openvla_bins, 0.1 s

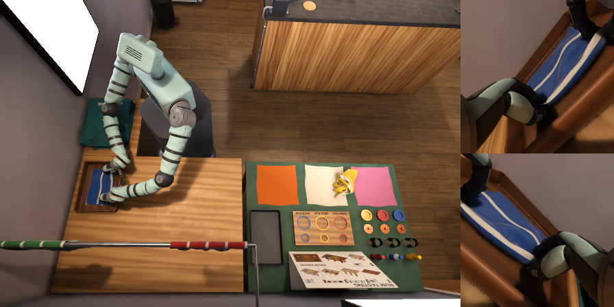R -720 118 1508, -17 41 90, -99 -5 -16, 14, tips 13 28 103, 18 53 104, 3 56 104. L -708 269 1450, -16 42 90, 99 5 15, 7, tips 13 -33 102, 17 -51 103, 3 -54 104. Base. Camera 1495, 4 -37 -93

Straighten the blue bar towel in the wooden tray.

128 128 128 128 128 128 0 128 128 128 128 128 128 128 127 127 128 128 128 128 128 128 0 128 128 128 128 128 128 128 129 128 128 128 128
